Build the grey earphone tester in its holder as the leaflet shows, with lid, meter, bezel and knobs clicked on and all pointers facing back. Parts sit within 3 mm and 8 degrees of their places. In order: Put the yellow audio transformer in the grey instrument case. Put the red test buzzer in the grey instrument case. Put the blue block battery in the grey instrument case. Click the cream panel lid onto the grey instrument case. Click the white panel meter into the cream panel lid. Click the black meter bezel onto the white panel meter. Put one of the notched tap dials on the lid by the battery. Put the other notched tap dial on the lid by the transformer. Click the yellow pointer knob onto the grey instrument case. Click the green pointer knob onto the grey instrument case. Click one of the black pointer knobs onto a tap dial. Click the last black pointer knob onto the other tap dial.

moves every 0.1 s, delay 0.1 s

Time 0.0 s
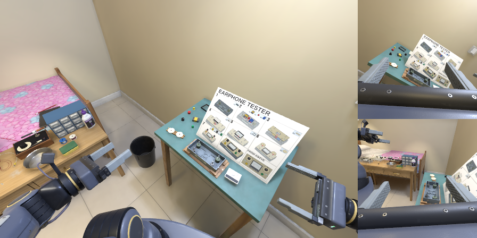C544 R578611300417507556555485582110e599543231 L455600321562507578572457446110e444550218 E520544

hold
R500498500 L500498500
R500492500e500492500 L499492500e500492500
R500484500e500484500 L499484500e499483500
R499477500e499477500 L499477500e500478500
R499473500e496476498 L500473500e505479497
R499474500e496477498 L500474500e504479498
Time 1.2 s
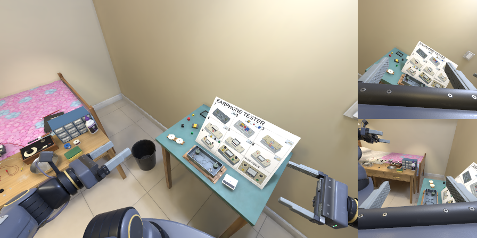C544 R578609300417507556555485582110e598543230 L455598321562507578572457446110e446550217 E520544

R500479500e501479500 L500479500e500479500
R500481500e502479501 L500481500e498478501
R500487500e506483503 L500486500e494478503
R499494500
hold
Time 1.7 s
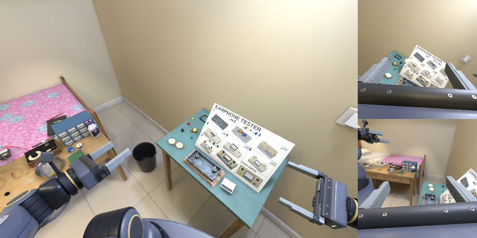C544 R578610300417507556555485582110e599543231 L455599321562507578572457446110e445550218 E520544

hold
hold
hold
B500501499
B503507493
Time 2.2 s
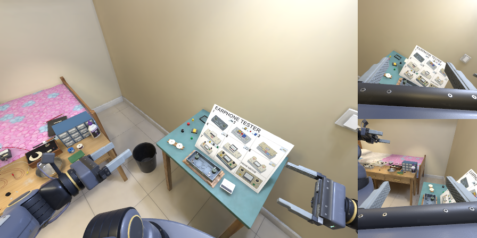C544 R578611300417507556555485582110e599543231 L455600321562507578572457446110e444550218 E520544

B507518482
B513530470
B518542459
B523551450
B525556444
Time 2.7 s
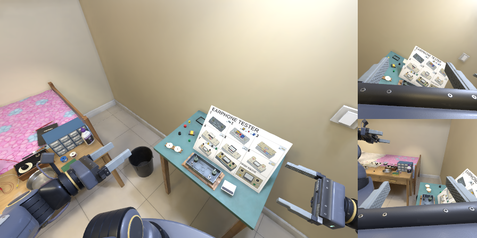C544 R578611300417507556555485582110e598543232 L454599322562507578573457446110e443550219 E520544

B526559440
B528561438
B527559441
B524553446
R502500499 B520547452
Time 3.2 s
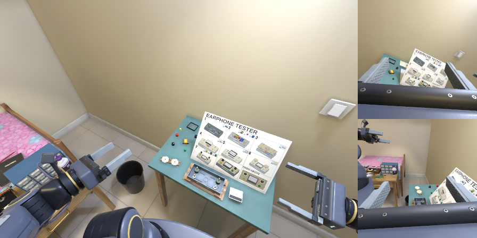C544 R579611300417507556555485582110e600543231 L455600321562507578572457446110e445550218 E520544

B516537462
L501499498 B511526474
B506514487
B507505496
B519501498
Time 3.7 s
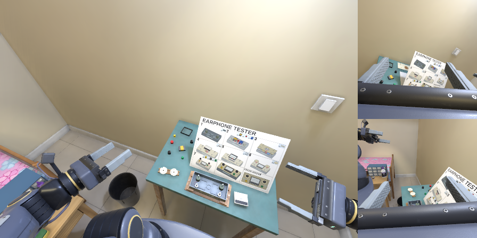C544 R579611299417507556555485582110e600543230 L455600321562507578572457446110e445550217 E520544

B535502497
B548504495
B553505495
B551505495
B543504496
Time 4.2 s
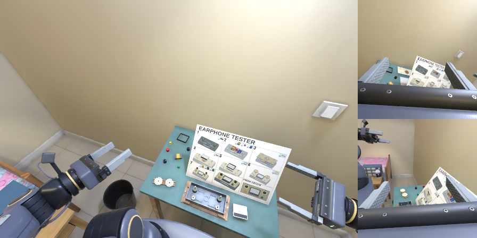C544 R578611300417507556555486582110e599543231 L455600321562507578572457446110e444550218 E520544

B529502497
hold
hold
hold
hold
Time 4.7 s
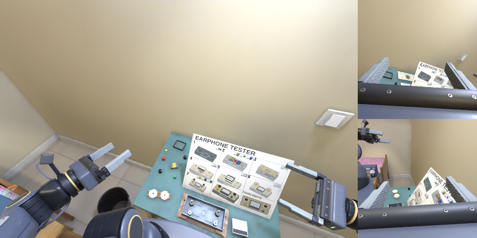C544 R578611299417507556554485583110e599543230 L454600321562507578572457446110e445550217 E520544

hold
hold
hold
hold
E488512
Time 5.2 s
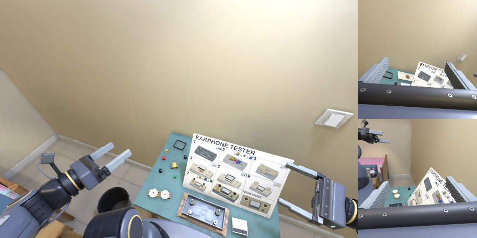C544 R578611300417507556555485583110e599543231 L455600321562507578572457446110e445550218 E520544

E463536
E436562
E422575
E432565
hold
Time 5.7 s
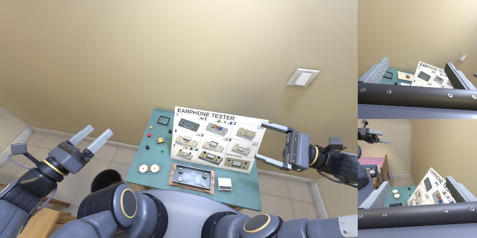C555 R563607316408507538537485592110e597540253 L437596313545507589582457462110e448546210 E509555

hold
hold
hold
hold
hold
hold
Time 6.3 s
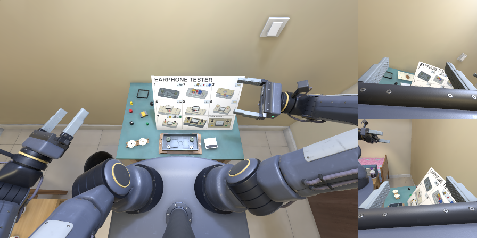C563 R550605327403507524523485596110e593537269 L426593305532507595586457474110e452544204 E500563

R503508501496501496500 L502507509496500503495
R508518502491503492500 L504514519493501506485
R511525503488505489500 L507522529489501509500
R512527503487506487500 L508526534486501511476
R512528503486506487500 L508528537485502512500
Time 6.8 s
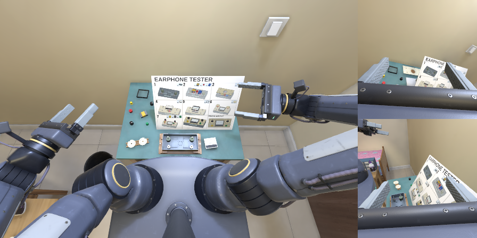C563 R553612328406521527527495596110e592537269 L428600314531521593590462478104e447541208 E500563

R513529503486507487500 L508529538484502512479
R513529503487508487500 L509531538484502511500
R513529503487509487500 L509532536484502511493
R513528503488510487500 L509534534484502510500
R513529502488510487500 L510538533482501509495
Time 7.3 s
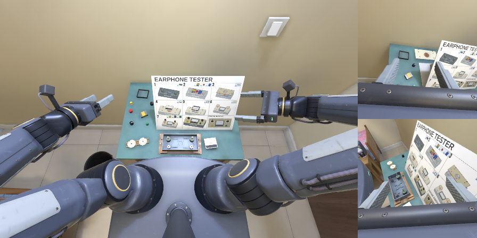C563 R560627329418548531540510591110e591536268 L433615333528551581595476482069e432533227 E500563

R512529502489511487500 L511542530482499508500
R512529502489512488500 L512545527482497507500
R512529501490513488500 L513549523482495506500
R512529501491513488500 L513551519482493505500
R511528501491513488500 L513552514483491504500e489516571
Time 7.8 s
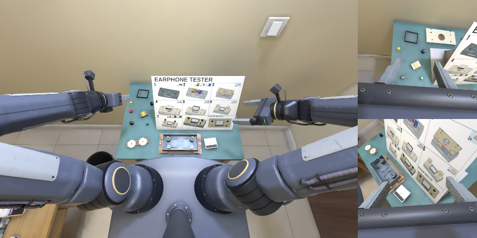C563 R566643330438570535561515578110e590536269 L439639347518577561598483493064e421531260 E500563

R511527501492513488500 L513551511485489504497
R511527501493514488500 L512550510486488504500
R512527501494515488500 L514551510486488505500
R513528501495515488500 L514550510486489505500
R512527501496515488500 L512546509487489505500
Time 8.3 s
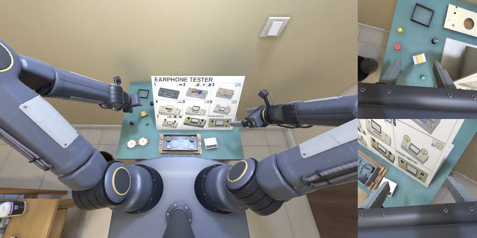C563 R572657332463585537581510558110e591537273 L446666353501592539598492516061e420542296 E500563

R510523500497513490500 L509535506491491504500
R508518499498511492500 L506526503494494503500
R506510499499507495500 L503513501497497502500
L501504500
hold
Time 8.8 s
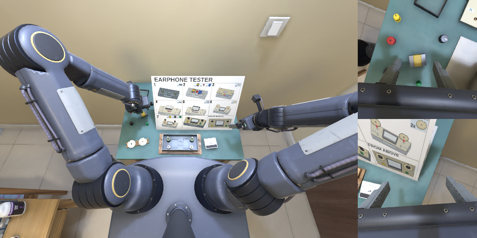C563 R576667332482591538591500542110e596542278 L449680356492596526596500528061e426555315 E500563

hold
hold
hold
R499499499
L499499499
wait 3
L500506499497495498500
L500512500494491497500
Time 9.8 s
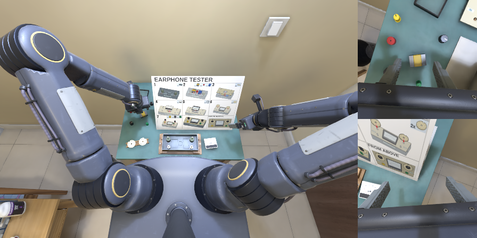C563 R576666332482591538591500542110e596542279 L449680356492596527596500528061e426554315 E500563

L500517500492488497500
L500518499492487497500
L500517499494491497500
L500516499497495498500
L500515499
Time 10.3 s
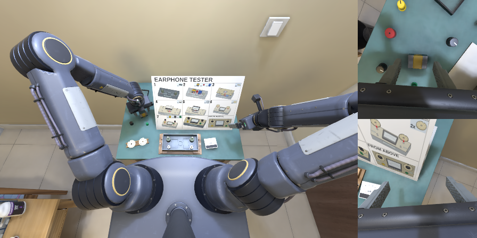C563 R576666332482591538591500542110e596542278 L449688356493599513589500545061e424562320 E500563

L500513499
L500507499500500500500
hold
hold
L499499499500500500460
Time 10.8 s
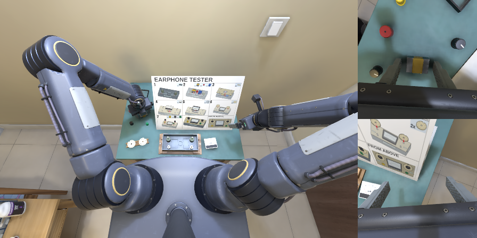C563 R576666332482591538591500542110e596542278 L450693356494599512589500546061e425566324 E500563

L500499499500500500460
L500500499500500500460
hold
hold
L499499500500500500460
L499499500500500500490
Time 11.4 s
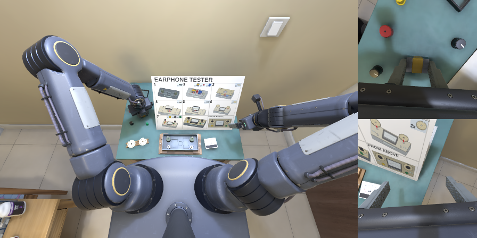C563 R576666332482591538591500542110e596542278 L450693356494599512589500546041e425566324 E500563

L500499499500500500490
L500499499500500500490
hold
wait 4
L500487499
L500473498
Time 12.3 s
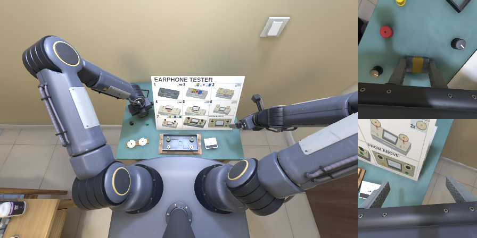C563 R576666332482591538591500542110e596542278 L450693356494599512589500546041e425566324 E500563

L500461493500504500500
L499460487499508500500
L500469480499513500500
L500483475498517500500
L500491471498519501500
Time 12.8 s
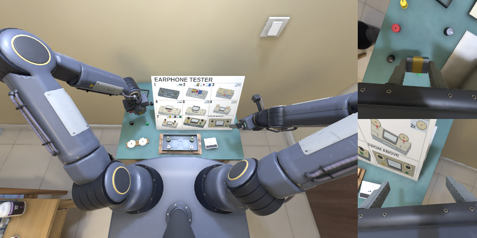C563 R576666332482591538591500542110e596542279 L450676350495599512594501534041e420555313 E500563

L500493471498519501500
L500494471498519500500
L500494471498519499500
L500494472498519500500
L501493472498520500500
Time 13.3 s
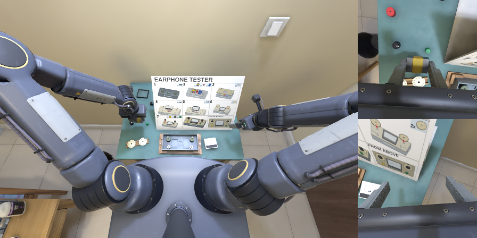C563 R576666332482591538591500542110e596542279 L450673336499600510600502500041e416550305 E500563

L503494474498519500500
L504495475499519499500
L506496477499519499500
L508496479499519499500
L511497482499519500500
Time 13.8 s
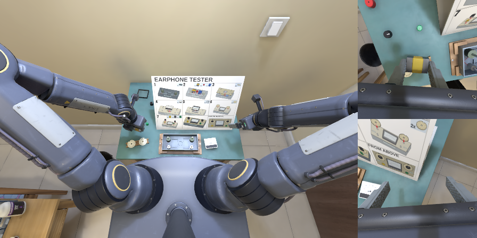C563 R576666332482591538591500542110e596542279 L452671324502600507594501466041e414547298 E500563

L513497484499519500500
L515498486500519499500
L517498487500519499500
L520499490500519499500
L521500492499519499500
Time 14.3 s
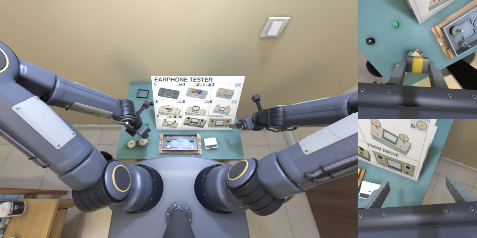C563 R576666332482591538591500542110e596542279 L459670317505600506577500437041e415546298 E500563

L524501494499520498500
L525501497500519498500
L527502498501519498500
L528502498501519499500
L529502499501519499500
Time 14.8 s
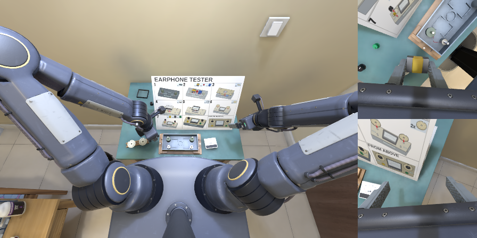C563 R576666332482591538591500542110e596542279 L472671315509600503551498414041e419549306 E500563

L529502499501519498500
L529502499501519498500
L528502499501519498500
L528503497501519498500
L527504495501518498500
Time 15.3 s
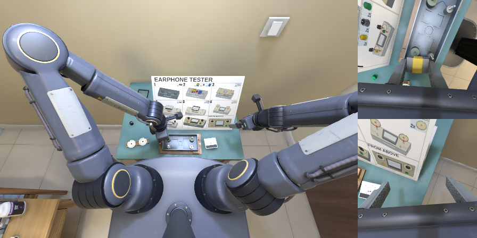C563 R576666332482591539591500542110e596542279 L487672315512599501519499402041e427555316 E500563

L521507492501515498500e515513516
L515508490501511499500e514512513
L507506492501506499500
hold
R499499498
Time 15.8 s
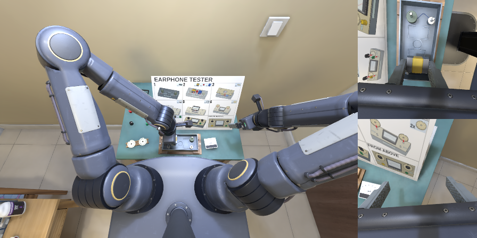C563 R576666332482591539591500542110e596542279 L495675311514599500499500400041e435560322 E500563

hold
hold
L500507500498500498500
L501515500496499495500
L501522500496499495500
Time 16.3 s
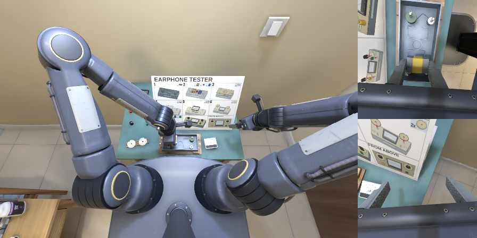C563 R576666332482591539591500542110e596542279 L495677312516599498499498400041e434561323 E500563

L501524500498499496500
L500522500499500498500
L500517499
L500510499
L500505499
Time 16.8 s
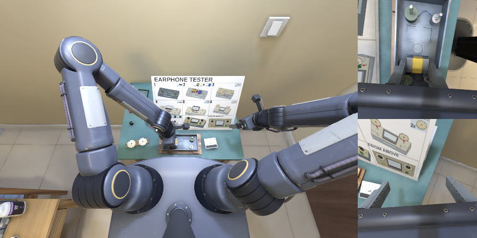C563 R576666332482591538591500542110e596542278 L496688312520598495500495400041e435571329 E500563

hold
L499501499
L498500500
L498500501
L497499502
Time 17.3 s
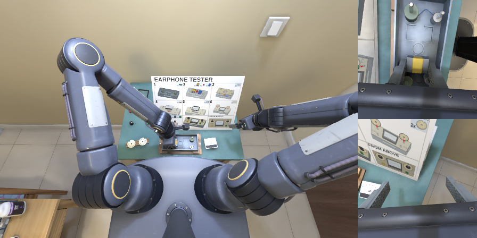C563 R576666332482591538591500542110e596542278 L496689312520598495500495400041e435573330 E500563

hold
L498500501501500501500
L499501500502500503500
L499501500503499504500
L500501500503499504500
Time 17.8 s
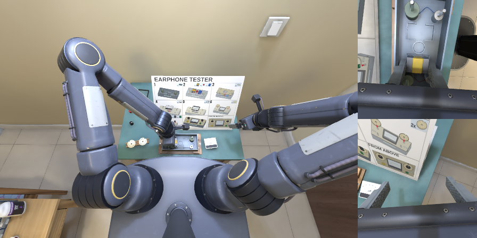C563 R576666332482591539591500542110e596542279 L495690312518598496500496400041e436572330 E500563

L501500499503500503500
L501500499502500503500
hold
L500500499501500500500
hold
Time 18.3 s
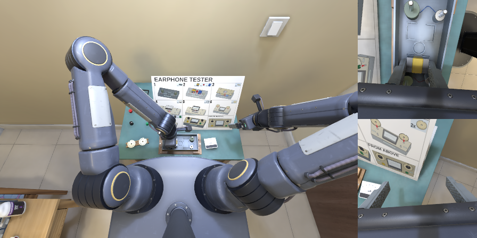C563 R576666332482591538591500542110e596542278 L496690312513599499500499400041e441572331 E500563

hold
L500500499
L500501499500500500510
L499501499500500500505
hold
